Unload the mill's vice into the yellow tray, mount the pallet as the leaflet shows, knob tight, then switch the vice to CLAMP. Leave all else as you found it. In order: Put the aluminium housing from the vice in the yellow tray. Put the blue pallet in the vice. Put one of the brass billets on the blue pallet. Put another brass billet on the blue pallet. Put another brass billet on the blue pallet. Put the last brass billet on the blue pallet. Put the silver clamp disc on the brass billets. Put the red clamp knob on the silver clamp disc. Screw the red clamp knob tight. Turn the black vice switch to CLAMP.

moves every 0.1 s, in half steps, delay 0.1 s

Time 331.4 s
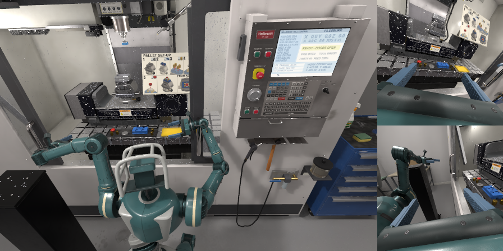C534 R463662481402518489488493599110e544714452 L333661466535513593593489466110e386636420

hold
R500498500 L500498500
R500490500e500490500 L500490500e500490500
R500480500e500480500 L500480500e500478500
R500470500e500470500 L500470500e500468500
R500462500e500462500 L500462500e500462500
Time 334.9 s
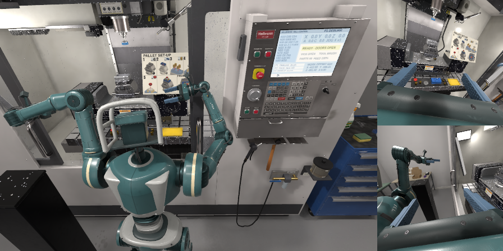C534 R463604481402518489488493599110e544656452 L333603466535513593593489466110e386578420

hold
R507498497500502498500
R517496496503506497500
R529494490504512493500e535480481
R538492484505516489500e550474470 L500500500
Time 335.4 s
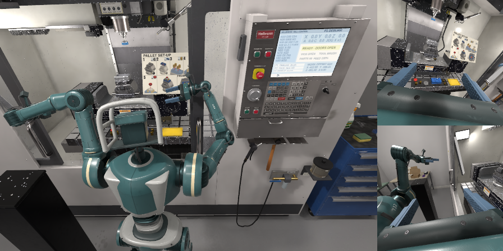C534 R466604480402521494492492599110e548654450 L333603466535513593593489466110e386578420

R548490480505522487500e561470458
R554490477505526487500e562470453
R562492473505528487500e570468438
R567494468505530487500e572466426
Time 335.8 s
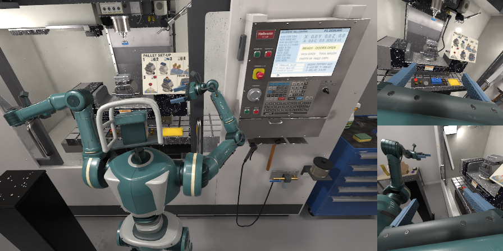C534 R478602475406530513510488599110e561647439 L333603466535513593593490466110e386578421

R568498464505532487500e568470419
R567500460505534489500e563476412
R564506461502534490500e556482408
R562508461502532492500e548486406
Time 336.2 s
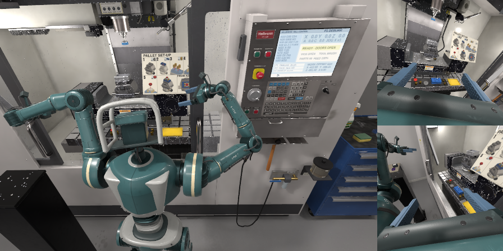C534 R492602467415537537533483593110e575643420 L333603466535513593593489466110e386578420

R557510464499530494500e539490410
R549510466499528496500e531498417
R542512470500524498500e523504427
R534512475500520500500e516506438
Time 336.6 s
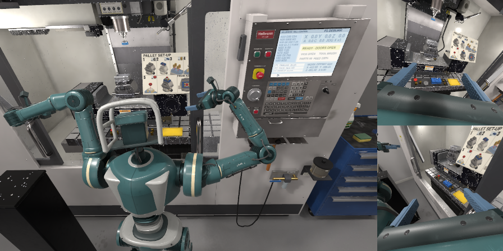C534 R503605460426539554551482584110e582642402 L333603466535513593593489466110e386578420

R527510480498516500500e511504453
R517506488498510500500 L500500500
R507504495
hold
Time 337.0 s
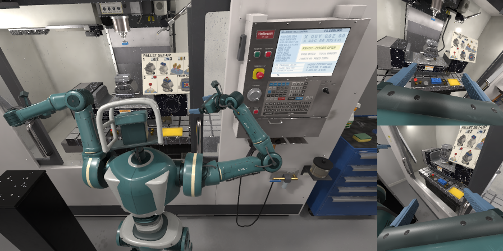C534 R507606457430540560558483579110e583643395 L333603466535513593593490466110e386578420

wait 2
E501500
E516501
E545503
E578505
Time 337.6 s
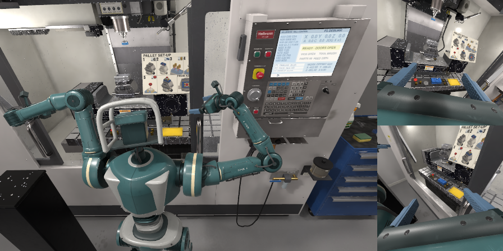C534 R507606457430540559558483580110e583643395 L333603466535513593593489466110e386578421

E601507
E606507
E590506
E558503
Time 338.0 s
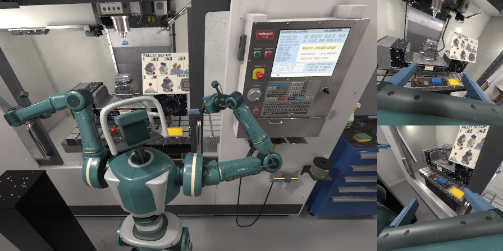C534 R507606457430540559558483580110e583643395 L333603466535513593593489466110e386578420

hold
hold
hold
hold
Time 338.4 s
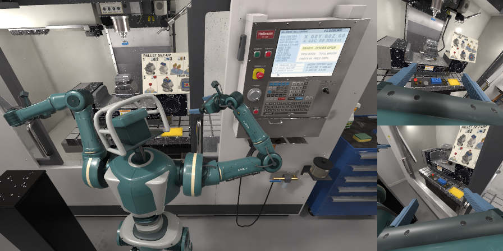C534 R507606457430540559558483580110e583643395 L333603466535513593593489466110e386578420

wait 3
B501504495
B503510486
B505517476
B507523467
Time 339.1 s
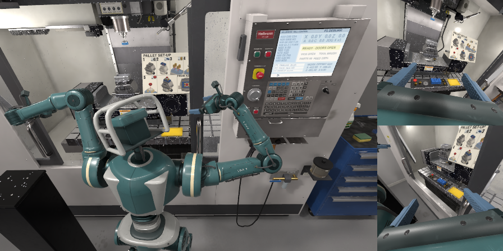C534 R507606456432540561560483578110e580643391 L333603470538513592593490463110e384578424

B509528460
B510532454
B511533452
B511533452
